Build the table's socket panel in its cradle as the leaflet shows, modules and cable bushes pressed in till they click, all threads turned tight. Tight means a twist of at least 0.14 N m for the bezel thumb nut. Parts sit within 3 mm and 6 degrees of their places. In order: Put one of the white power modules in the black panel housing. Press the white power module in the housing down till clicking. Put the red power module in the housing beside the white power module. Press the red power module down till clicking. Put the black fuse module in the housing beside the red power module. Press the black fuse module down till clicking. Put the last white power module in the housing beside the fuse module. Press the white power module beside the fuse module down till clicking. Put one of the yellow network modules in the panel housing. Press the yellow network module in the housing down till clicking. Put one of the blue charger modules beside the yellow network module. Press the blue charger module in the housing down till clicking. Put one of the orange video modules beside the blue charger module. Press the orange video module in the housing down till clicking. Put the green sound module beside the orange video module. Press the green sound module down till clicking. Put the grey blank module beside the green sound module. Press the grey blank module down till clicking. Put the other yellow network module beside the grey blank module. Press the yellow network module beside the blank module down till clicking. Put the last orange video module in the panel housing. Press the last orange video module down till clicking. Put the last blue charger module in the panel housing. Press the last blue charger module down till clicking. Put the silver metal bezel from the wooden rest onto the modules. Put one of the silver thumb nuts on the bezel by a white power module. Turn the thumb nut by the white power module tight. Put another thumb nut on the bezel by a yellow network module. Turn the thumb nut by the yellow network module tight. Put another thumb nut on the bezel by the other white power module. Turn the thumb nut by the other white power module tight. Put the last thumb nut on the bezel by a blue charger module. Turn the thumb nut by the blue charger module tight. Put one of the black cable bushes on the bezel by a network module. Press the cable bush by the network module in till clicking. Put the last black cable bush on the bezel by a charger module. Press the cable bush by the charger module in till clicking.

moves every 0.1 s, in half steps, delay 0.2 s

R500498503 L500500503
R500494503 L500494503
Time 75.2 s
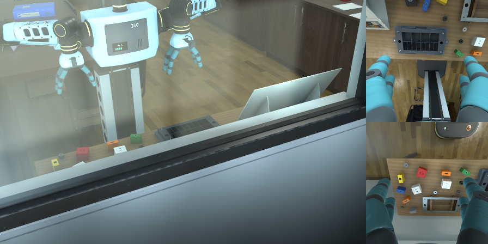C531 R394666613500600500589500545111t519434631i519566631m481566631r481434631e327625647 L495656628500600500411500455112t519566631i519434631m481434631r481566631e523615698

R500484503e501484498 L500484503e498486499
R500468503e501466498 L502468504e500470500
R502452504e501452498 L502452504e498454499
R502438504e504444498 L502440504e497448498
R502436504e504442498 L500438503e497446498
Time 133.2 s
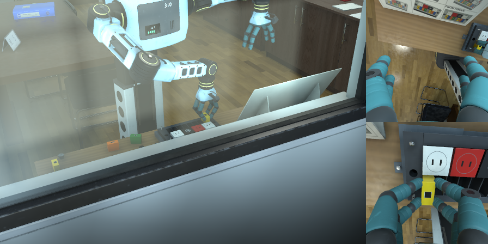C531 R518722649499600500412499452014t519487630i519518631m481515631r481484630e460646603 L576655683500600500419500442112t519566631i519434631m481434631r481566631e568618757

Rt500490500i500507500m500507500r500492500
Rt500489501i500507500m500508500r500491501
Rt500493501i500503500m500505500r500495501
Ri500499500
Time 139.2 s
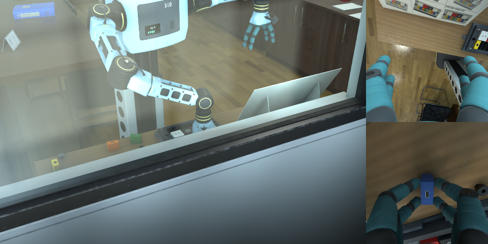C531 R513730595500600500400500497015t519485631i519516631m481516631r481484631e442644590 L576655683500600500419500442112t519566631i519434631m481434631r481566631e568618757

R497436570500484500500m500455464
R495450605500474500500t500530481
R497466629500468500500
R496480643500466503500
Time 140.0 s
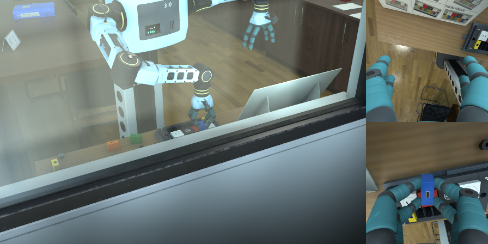C531 R513716628500600499404500471013t519486630i519516631m481515631r481485630e449642592 L576655683500600500419500442112t519566631i519434631m481434631r481566631e568618757

R495506572501484498500
R495506539
hold
hold
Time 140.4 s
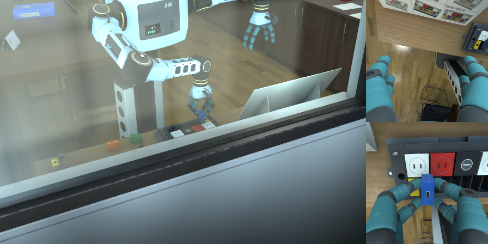C531 R512717645500600499409500458013t519486630i519516631m481515631r481485630e455644597 L576655683500600500419500442112t519566631i519434631m481434631r481566631e568618757

hold
hold
R499504502499498504500
R500510503497498508500
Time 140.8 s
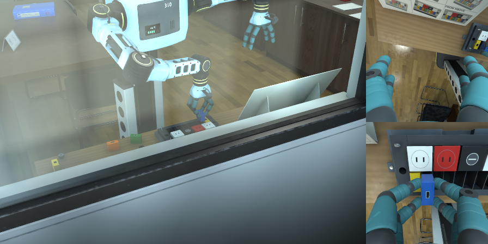C531 R512717646500600500409500458013t519486630i519516631m481515631r481485630e455644597 L576655683500600500419500442112t519566631i519434631m481434631r481566631e568618757

R500514503
R499516502
R498516499
R497516500
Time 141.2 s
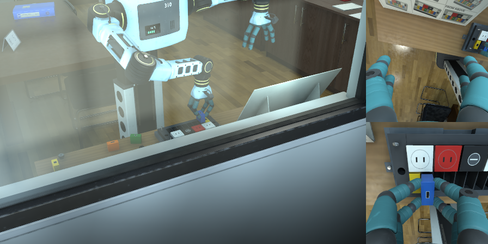C531 R512719647497600499410496457013t519486630i519516631m481515631r481485630e457645599 L576655683500600500419500442112t519566631i519434631m481434631r481566631e568618757

R497516500
R497516500
hold
Rt500529482i500454462r500543467
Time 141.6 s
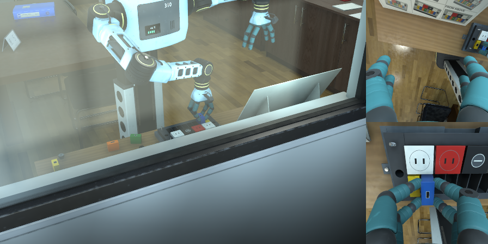C531 R512722646497600499410496457013t519486630i519516631m481515631r481485630e457646600 L576655683500600500419500442112t519566631i519434631m481434631r481566631e568618757

R497500500
R497500500
hold
Rt500523488i500462475m500463476r500535478
Rt500508497i500485494m500486494r500513495
Rt500499500i500501500m500501500r500499500
Rt500497500i500503500m500503500r500497500
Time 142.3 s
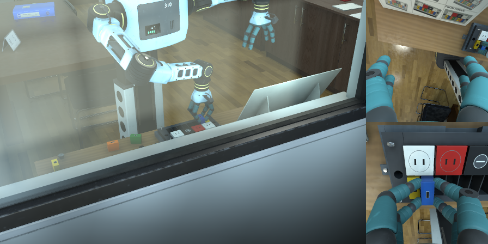C531 R512723646497600499410497457014t519486630i519516631m481516631r481485630e457647600 L576655683500600500419500442112t519566631i519434631m481434631r481566631e568618757

Rt500496500i500505500m500505500r500495500
Rt500492500i500507500m500508500r500492500
hold
Rt500495501m500504500r500496500
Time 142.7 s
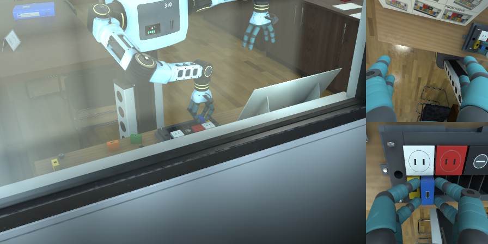C531 R512723646497600499410497457022t519482630i519520631m481520631r481481631e457647600 L576655683500600500419500442112t519566631i519434631m481434631r481566631e568618757

Ri500501500m500501500
hold
hold
R497478500
R497460500
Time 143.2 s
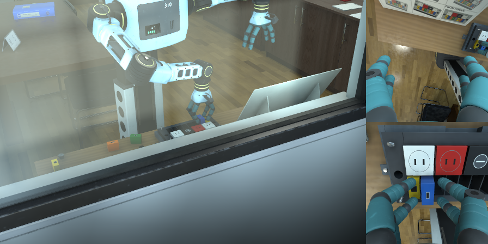C531 R512723646497600499410497457033t519475631i519525631m481525631r481476631e457647600 L576655683500600500419500442112t519566631i519434631m481434631r481566631e568618757

R491462496502500497500
R482478491502500494500
R470490487
R464498485
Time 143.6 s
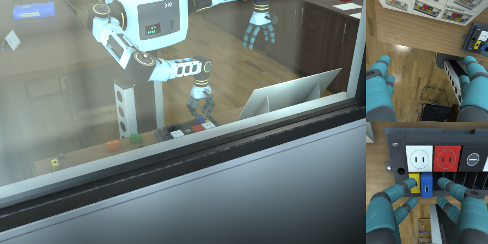C531 R511718646499600500410499457033t519475631i519525631m481525631r481476631e455644598 L576655683500600500419500442112t519566631i519434631m481434631r481566631e568618757

R471514488
R485532493
R494536498
R497530500
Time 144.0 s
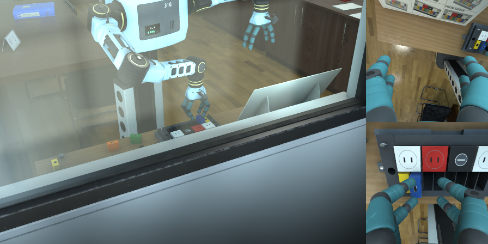C531 R507719644500600500410500457033t519475631i519525631m481525631r481476631e451645595 L575655683500600500419500442112t519566631i519434631m481434631r481566631e568618757

R497524500r500499501
R494526501
R496530499
R496528499
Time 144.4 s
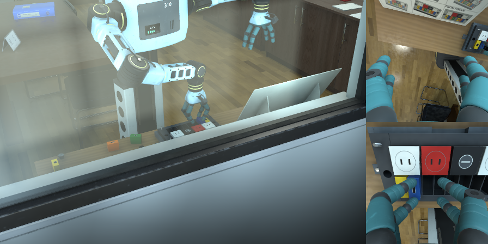C531 R507724644501600500410500457032t519476631i519525631m481525631r481477631e451646596 L575655683500600500419500442112t519566631i519434631m481434631r481566631e568618757

R496522499t500498501r500497501
Rt500497501r500496502
Rr500495502
Rt500496502
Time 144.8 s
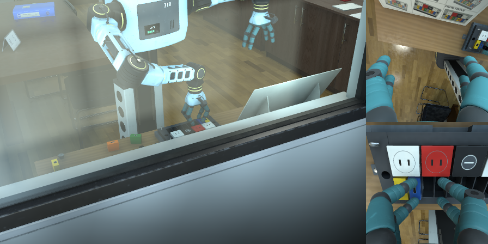C531 R507724644502600500410502457031t519478630i519525631m481525631r481478630e451647596 L575655684500600500419500442112t519566631i519434631m481434631r481566631e569618757

Rt500495502r500494503
R494518498t500489502i500505500m500505500r500488503
R494502498t500488502r500486503
R492486497499498504500t500487502r500486503
R479476494499490504500t500489502r500487502
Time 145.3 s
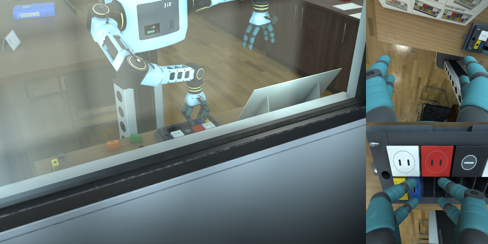C531 R507724644502600500410502457034t519476630i519527631m481527631r481476630e450647596 L575655683500600500419500442112t519566631i519434631m481434631r481566631e569618757

R458472486500480503500t500497500r500493500
R421480472503462502500t500504499r500502499
R388490459503446502500t500506499r500506499
R365498449506432502500r500506499
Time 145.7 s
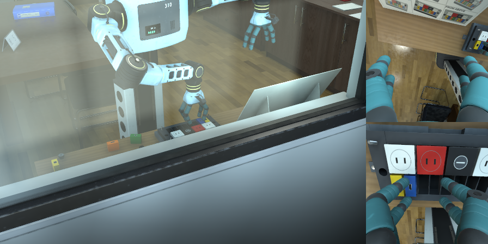C531 R502721642500600501413501450048t519465632i519529631m481530631r481464632e446643591 L576655683500600500419500442112t519566631i519434631m481434631r481566631e568618757

R355500447506426502500e383448448
R351502444508424503500e373442458
R349502445509422502500e362440473
R349504445510422500500e339452493
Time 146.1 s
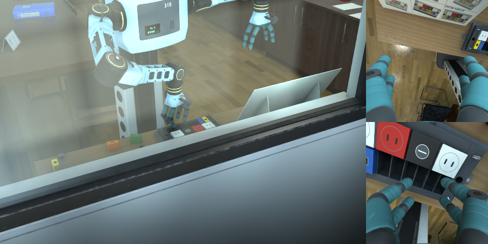C531 R479720633499600503440502420043t519470631i519530631m481530631r481470631e425635582 L575655683500600500419500442112t519566631i519434631m481434631r481566631e568618757

R347504446510422500500e313470521
R349504447508424499500e297482554
R352504447510424497500e303480583
R356506448510428497500e331468595
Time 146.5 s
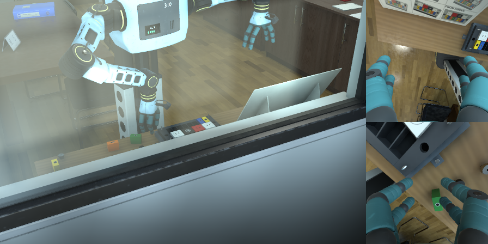C531 R453721623497600508484508402043t519470631i519530631m481530631r481470631e393629584 L576655683500600500419500442112t519566631i519434631m481434631r481566631e568618757

R366510451507434498500
R395516463506450499500
R429520474503466500500
R463516486
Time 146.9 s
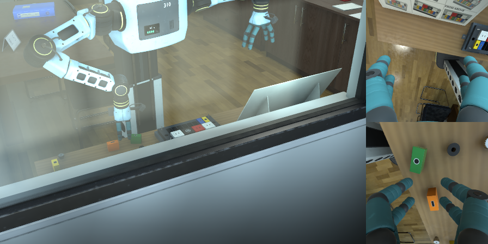C531 R429722615496599512526513404043t519470631i519530631m481530631r481470631e368623600 L575655683500600500419500442112t519566631i519434631m481434631r481566631e568618757

hold
hold
R497500500
hold
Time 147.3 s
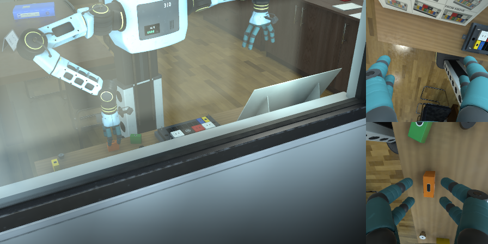C531 R422724612494599513536514408043t519470631i519530631m481530631r481470631e366622603 L575655683500600500419500442112t519566631i519434631m481434631r481566631e569618757

R499502502t500506500i500494500m500495500r500505500
R499514502
R499526502t500506500m500495500r500505500
R500530500t500506500i500494500m500495500r500506500
R499526502t500506500i500494500m500495500r500506500
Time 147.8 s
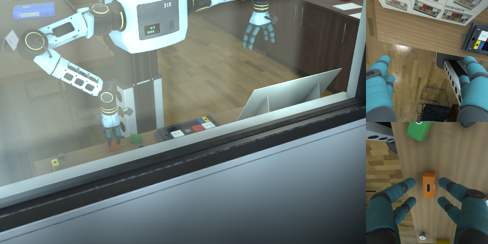C531 R422727612494599512536514408033t519476631i519525631m481526631r481474631e367623601 L575655683500600500419500442112t519566631i519434631m481434631r481566631e569618757

Rt500506500i500494500m500495500r500506500
R499506502t500506500i500494500m500495500r500506500
Rt500506500i500494500m500495500r500506500
Rt500501500i500499500m500495500r500506500
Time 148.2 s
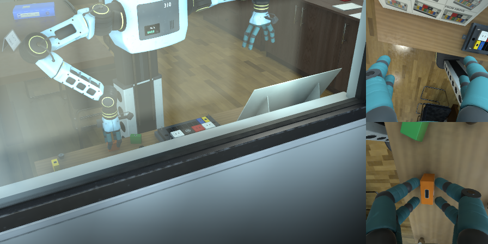C531 R422730612494599513536514408019t519483631i519519631m481520631r481481631e369624600 L575655683500600500419500442112t519566631i519434631m481434631r481566631e568618757

Rm500495500r500506500
Rt500509496i500487495m500489496r500511496
Rt500523489i500468483m500471485r500529484
R499496502t500532481i500455468m500457469r500543468
R500476503t500533479i500453462m500455464r500544464
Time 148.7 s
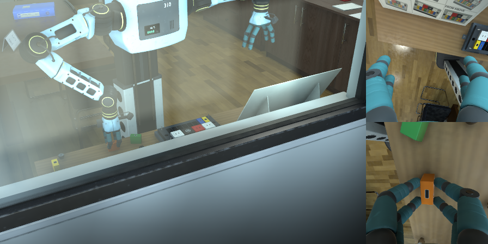C531 R422730612494599512536514408016t519485631i519517631m481517631r481485632e369624599 L575655683500600500419500442112t519566631i519434631m481434631r481566631e569618757

R505454504m500455464r500543465
R526434512t500531481i500452462
R551428522
R584440534
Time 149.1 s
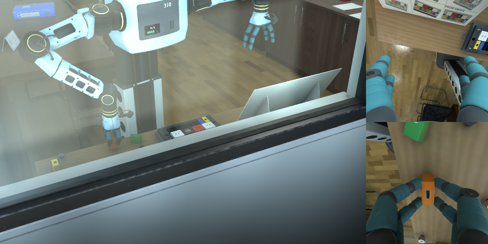C531 R423723613494599512536513408013t519487630i519517631m481517631r481487630e366622602 L575655683500600500419500442112t519566631i519434631m481434631r481566631e568618757

R610460544502504501500
R631480550499524502500
R640492554497550500500
R643496557494576498500
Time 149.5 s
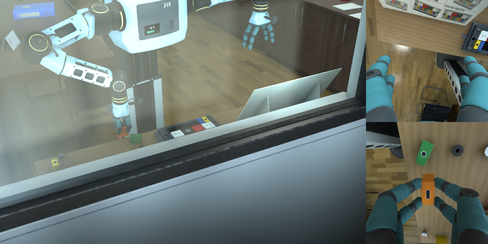C531 R438715618494599512535514407013t519487630i519517631m481517631r481487630e379627591 L575655683500600500419500442112t519566631i519434631m481434631r481566631e569618757

R642498558495592496500
R641498560495600496500
R642500558498602496500e636564503
R642500558499602494500
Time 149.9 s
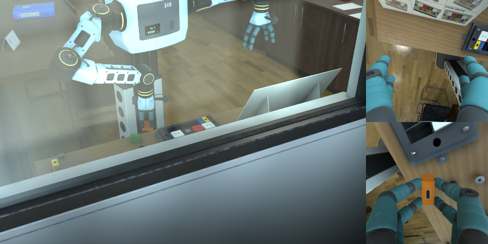C531 R463715627499599511490510401013t519487630i519517631m481517631r481487630e405638584 L576655683500600500419500442112t519566631i519434631m481434631r481566631e568618757

R643500557502600494500
R635500553502596494500
R622502548502588494500
R594508539502568494500t500530482m500454463r500542466
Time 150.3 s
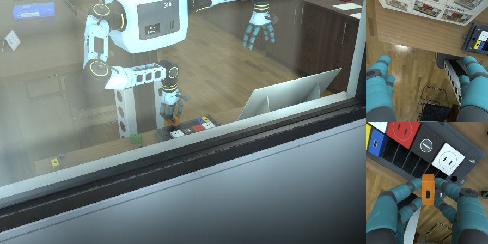C531 R492715638507599509430511430013t519487630i519517631m481517631r481487630e428649588 L576655683500600500419500442112t519566631i519434631m481434631r481566631e568618757

R565512527502546494500
R533510513501524496500
R512506504
hold
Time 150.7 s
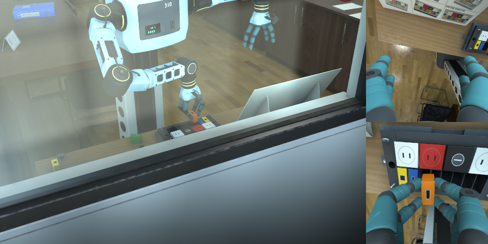C531 R506716644511599507411513455013t519487630i519517631m481516631r481487630e438655595 L576655683500600500419500442112t519566631i519434631m481434631r481566631e568618757

hold
hold
R500504500500502500500
R500508500499504502500
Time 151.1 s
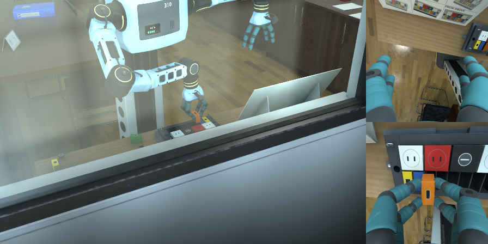C531 R507717644512599506410514458013t519487630i519517631m481516631r481487630e438655595 L576655683500600500419500442112t519566631i519434631m481434631r481566631e568618757

R500514500
R497516500499500502500
R497518500
R497518500
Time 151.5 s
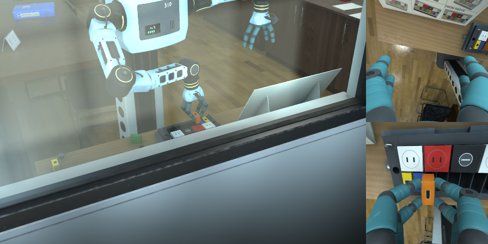C531 R507719644511599506410513459013t519487630i519517631m481516631r481487630e439656596 L576655683500600500419500442112t519566631i519434631m481434631r481566631e568618757

R497518500
R497516500
R497514500
hold
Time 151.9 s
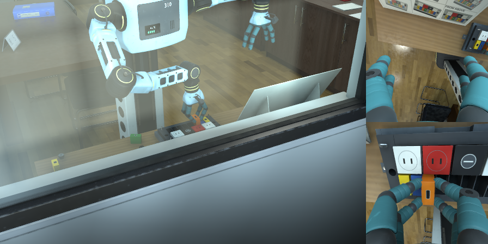C531 R507722644511599506410512458013t519487630i519517631m481516631r481487630e439657597 L576655683500600500419500442112t519566631i519434631m481434631r481566631e568617757

hold
R499504502t500531481i500453463m500455465r500542466
R499496502
R499488502
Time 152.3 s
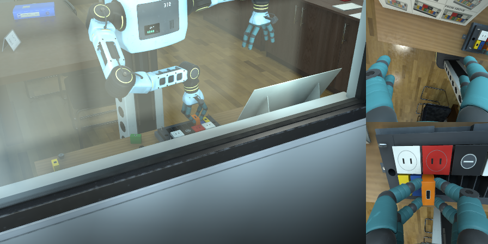C531 R507722644511599506410513458013t519487629i519517631m481517631r481487630e439657597 L575655683500600500419500442112t519566631i519434631m481434631r481566631e569617757

R497480500
R497474500
R497476500
R497484500
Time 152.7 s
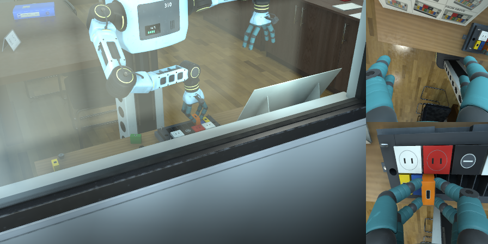C531 R507720644511599506410512458013t519487630i519517631m481517631r481487630e439656596 L576655683500600500419500442112t519566631i519434631m481434631r481566631e568618757

hold
hold
hold
R499502502498500503500
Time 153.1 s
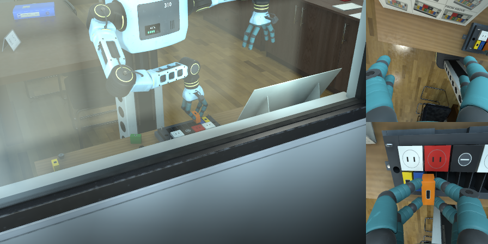C531 R507717644511599506410512458013t519487630i519517631m481517631r481487630e439655596 L576655683500600500419500442112t519566631i519434631m481434631r481566631e568618757

R499508502498500506500
R499512502
R499516502
R497518500
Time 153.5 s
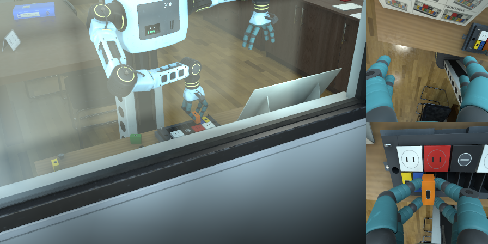C531 R507718644508600505410510458013t519487630i519517631m481517631r481487630e441656597 L576655683500600500419500442112t519566631i519434631m481434631r481566631e568618757

R497518500
R497518500
R497518500
R497514500
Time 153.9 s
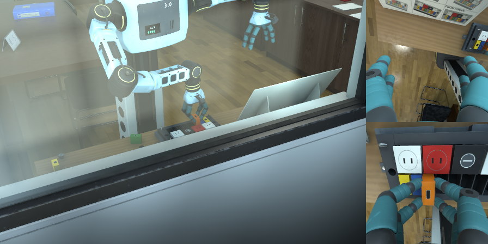C531 R507722644508600505410509458013t519487629i519517631m481517631r481487630e441657597 L576655683500600500419500442112t519566631i519434631m481434631r481566631e568618757

hold
R497512500499500502500
hold
hold
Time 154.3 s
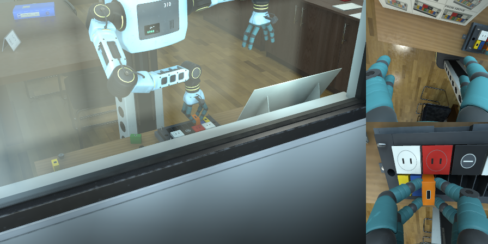C531 R507722644509600505410510458013t519488629i519517631m481517631r481487630e441657597 L575655683500600500419500442112t519566631i519434631m481434631r481566631e568617757

R497504500
R497496500
R497488500
R497482500
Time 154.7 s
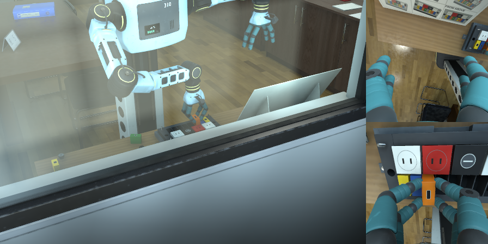C531 R507722644508600505410509458013t519488629i519517631m481517631r481487630e441657597 L576655683500600500419500442112t519566631i519434631m481434631r481566631e568618757

R497476500
R496476502
hold
R497492500
